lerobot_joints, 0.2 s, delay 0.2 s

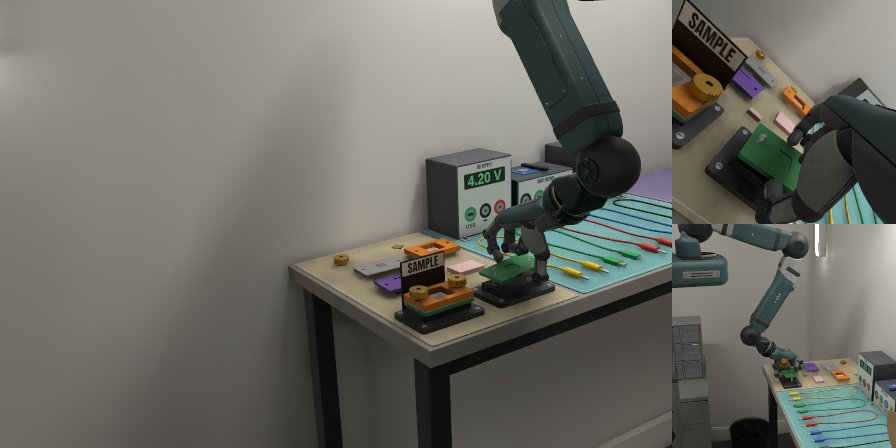R joints 4 96 118 -82 0, 380 -4 31, 20 -1 -98, 98 -7 20, 29, tips 16 17 108, 16 78 108, 6 44 65. Torso joints 900. Camera -325 759 430, 80 -52 -29, -56 -82 -8
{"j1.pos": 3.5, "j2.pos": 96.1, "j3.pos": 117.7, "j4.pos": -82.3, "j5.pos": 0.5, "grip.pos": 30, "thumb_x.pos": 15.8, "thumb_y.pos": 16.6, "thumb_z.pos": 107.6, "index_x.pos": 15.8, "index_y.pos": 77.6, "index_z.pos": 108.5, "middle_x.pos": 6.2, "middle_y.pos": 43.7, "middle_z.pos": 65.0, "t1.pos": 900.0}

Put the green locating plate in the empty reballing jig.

{"j1.pos": 3.5, "j2.pos": 98.5, "j3.pos": 114.7, "j4.pos": -81.7, "j5.pos": 0.5, "grip.pos": 15, "thumb_x.pos": 16.0, "thumb_y.pos": 19.0, "thumb_z.pos": 107.9, "index_x.pos": 16.1, "index_y.pos": 74.8, "index_z.pos": 108.2, "middle_x.pos": 6.2, "middle_y.pos": 43.7, "middle_z.pos": 64.9, "t1.pos": 900.0}
